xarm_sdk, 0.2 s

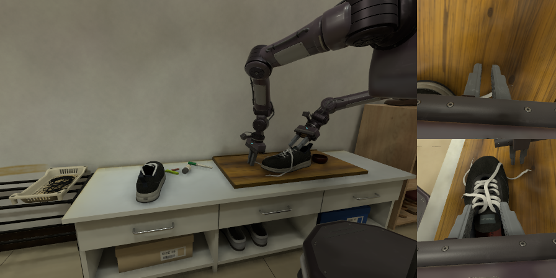R 492 33 532, -15 76 -64, 98 19 0, 41. L 548 242 436, 12 11 -99, 99 10 14, 14. Base. Camera -331 704 808, 94 -25 -25, -25 -97 2
right.set_servo_cartesian([492.5, 32.7, 532.1, -179.7, -50.6, 100.7])
right.set_gripper_position(313)
left.set_servo_cartesian([548.3, 241.5, 436.5, 172.2, -5.8, 96.5])
left.set_gripper_position(110)
base.move(0.0, 0.0, 0.0)

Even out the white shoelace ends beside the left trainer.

right.set_servo_cartesian([493.5, 31.4, 528.2, -180.3, -50.0, 100.9])
right.set_gripper_position(309)
left.set_servo_cartesian([548.2, 242.2, 477.5, 172.2, -5.8, 96.5])
base.move(0.1, 0.0, 0.0)
